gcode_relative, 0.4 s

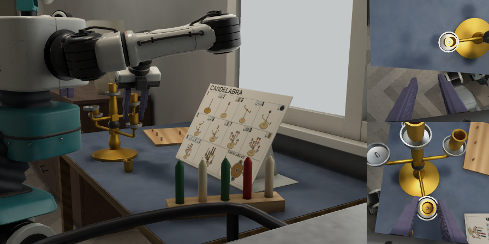R 387 -53 159, 22 38 -90, 86 -51 0, 39. L 374 261 208, 0 0 -100, -19 -98 0, 44. Base. Camera -581 -980 401, 78 59 -19, 60 -80 0

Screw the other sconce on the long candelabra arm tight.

T1 G91 G1 X-1.1 Y-1.7 Z-4.4 A-7.7 B4.4 C-0.3 S39.3
